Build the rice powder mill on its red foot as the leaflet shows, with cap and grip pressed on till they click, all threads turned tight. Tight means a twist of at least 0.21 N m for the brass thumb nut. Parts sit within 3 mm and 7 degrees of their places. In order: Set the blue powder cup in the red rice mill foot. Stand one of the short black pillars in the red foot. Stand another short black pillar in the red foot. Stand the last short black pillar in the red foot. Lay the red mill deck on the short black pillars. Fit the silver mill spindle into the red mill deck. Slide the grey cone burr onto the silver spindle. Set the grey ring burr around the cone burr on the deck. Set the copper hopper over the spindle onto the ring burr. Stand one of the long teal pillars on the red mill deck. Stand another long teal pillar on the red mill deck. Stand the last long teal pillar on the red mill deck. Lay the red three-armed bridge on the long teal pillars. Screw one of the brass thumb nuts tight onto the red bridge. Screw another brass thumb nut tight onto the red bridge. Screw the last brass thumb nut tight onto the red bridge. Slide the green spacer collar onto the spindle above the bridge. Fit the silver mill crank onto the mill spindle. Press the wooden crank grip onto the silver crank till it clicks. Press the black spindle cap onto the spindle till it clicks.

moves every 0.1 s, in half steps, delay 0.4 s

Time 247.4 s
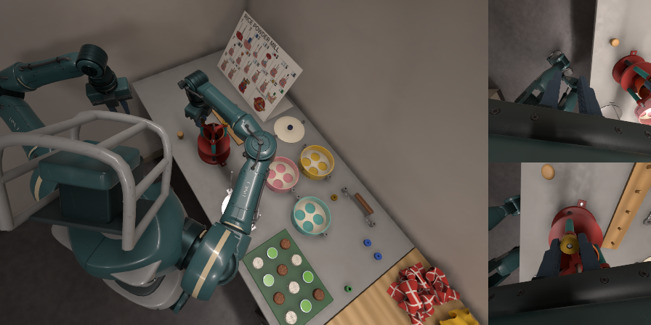C564 R474710394501600500546500589030e521653337 L411679378499600501595500531025e341650371

R500500500500394500500
R500500500500394500500
R498500500500394500500
R500500500500394500500
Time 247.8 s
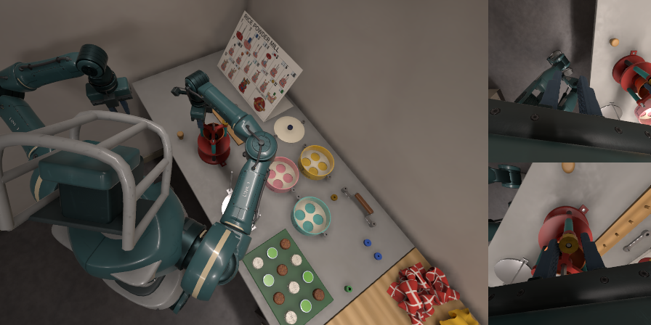C564 R474710394500600500488500599034e522654337 L411679378499600501595500531025e341650371

R500500500500394500500
R500500500500394500500
R500500500500394500500
R500500500500396500500
